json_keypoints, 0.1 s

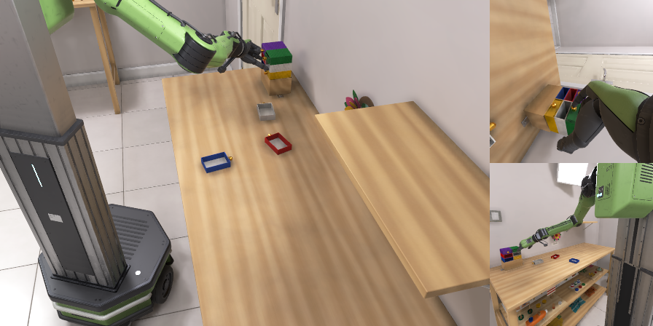R 459 -553 152, 34 -73 -59, 89 45 -4, 49, tips 15 3 124, 15 91 125, 6 44 74, -10 40 66. Base. Camera -949 -843 895, 74 19 -65, 24 -97 -1
{"arm": {"points": [418.6, -465.2, 223.1, 428.6, -568.4, 153.6, 490.4, -537.3, 150.7], "thumb": [14.6, 3.2, 124.3], "index": [14.5, 91.1, 125.5], "middle": [6.1, 43.8, 73.9], "ring": [-10.0, 40.3, 66.0]}, "base": [0.0, 0.0, 0.000]}

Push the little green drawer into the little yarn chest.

{"arm": {"points": [421.8, -471.6, 222.4, 432.1, -575.1, 153.3, 493.9, -544.1, 150.7], "thumb": [14.5, 3.1, 124.3], "index": [14.5, 91.0, 125.5], "middle": [6.2, 43.9, 74.0], "ring": [-10.0, 39.7, 65.6]}}
